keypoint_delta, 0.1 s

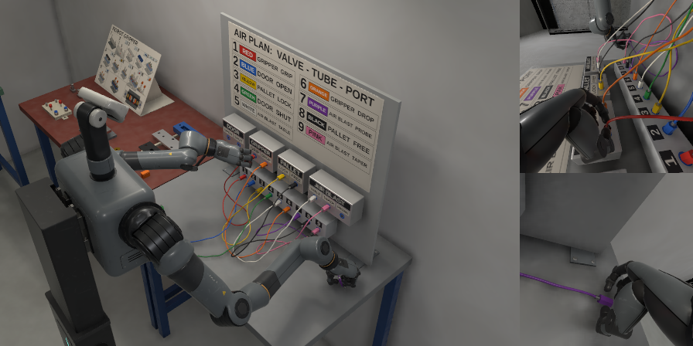R 271 1479 1232, -1 100 1, 100 1 9, 14, tips 17 25 108, 26 67 109, 6 44 75, -13 40 67. L -44 1270 1622, 63 53 56, -74 19 65, 0, tips 17 -34 108, 25 -57 109, 6 -44 75, -13 -40 67. Base. Camera 1485, 0 63 77, 100 0 0

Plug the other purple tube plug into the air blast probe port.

R500508500505500501496500500t500500500i500500500m500500500r500500499 L506500506497501503504499497t500499500i500501500m500501500r500500501
